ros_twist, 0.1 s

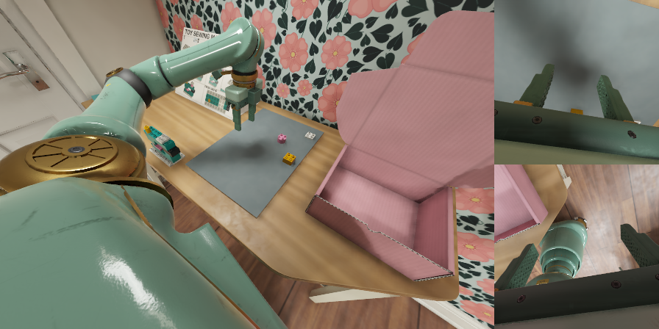R 457 -227 229, 0 0 -100, 0 -100 0, 110. L 454 406 114, -1 -1 -100, 99 17 -1, 58. Base. Head 49 49. Camera 159 59 424, 43 50 -75, 75 -66 0

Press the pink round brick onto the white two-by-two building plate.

right_twist: {linear: {x: 0.000, y: 0.000, z: 0.000}, angular: {x: 0.00, y: 0.00, z: 0.00}}
right_gripper: {position: 0.110}
left_twist: {linear: {x: 0.208, y: -0.117, z: -0.038}, angular: {x: 0.00, y: 0.00, z: 0.00}}
left_gripper: {position: 0.058}
cmd_vel: {linear: {x: 0.000, y: 0.000}, angular: {z: 0.00}}
head: {pan: 0.00, tilt: 0.00}
